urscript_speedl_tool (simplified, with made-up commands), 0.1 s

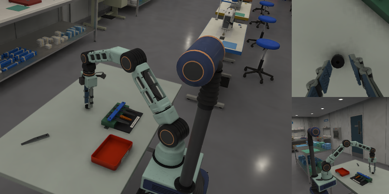R -224 922 1431, 1 100 1, 54 0 -84, 44. Base. Camera 1828, 6 51 86, 99 -12 0

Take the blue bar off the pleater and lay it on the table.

speedl(in_tool([0.064, 0.085, -0.136, 0.04, 0.43, -0.37]), a=5)
rq_move(186)
set_base([0.000, 0.000, 0.00])
